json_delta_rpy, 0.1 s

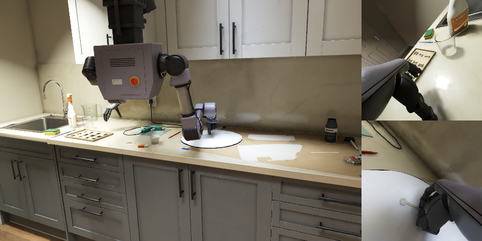R 490 -310 4, 2 0 -100, 100 7 2, 0, tips 16 36 108, 21 52 109, 5 45 62, -12 43 55, -28 40 51. L 582 424 92, 8 0 -100, 71 -70 6, 96, tips 15 12 123, 26 -105 124, 5 -106 125, -16 -106 122, -40 -102 103. Base. Camera -1324 -569 536, 94 24 -23, 23 -97 -5

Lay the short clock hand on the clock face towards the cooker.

{"right": {"grip": 0.05, "thumb": {"thumb_x": 0.0, "thumb_y": -3.6, "thumb_z": -0.2}, "index": {"index_x": 0.5, "index_y": 4.7, "index_z": -0.2}, "middle": {"middle_x": 0.0, "middle_y": -1.0, "middle_z": 3.1}, "ring": {"ring_x": 0.0, "ring_y": -1.5, "ring_z": 2.6}, "little": {"little_x": 0.4, "little_y": -1.5, "little_z": 2.5}}}
